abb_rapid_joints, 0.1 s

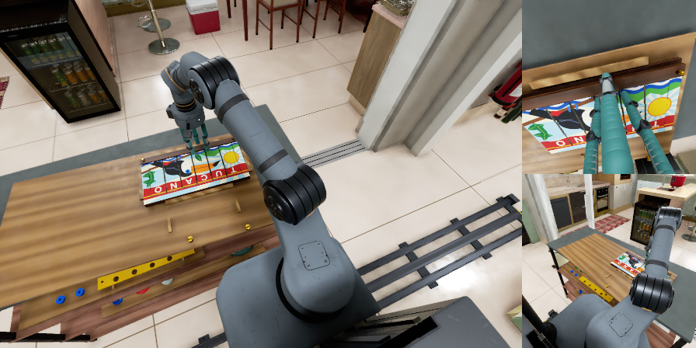R joints 9 -26 58 65 -17 66 -27, 672 116 50, 0 1 -100, 43 -90 -1, 47. Torso joints 823. Base. Camera 6 141 766, 52 -22 -82, -39 -92 0
MoveAbsJ [8.8,-25.6,57.8,65.4,-17.5,66.2,-27.2], vmax, fine, tool0;
g_MoveTo 46.9;
Set_torso [823.5];
Set_base [0.0,0.0,0.0];

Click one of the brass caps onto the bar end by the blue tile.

MoveAbsJ [8.9,-25.7,57.0,65.8,-17.6,66.7,-27.4], vmax, fine, tool0;
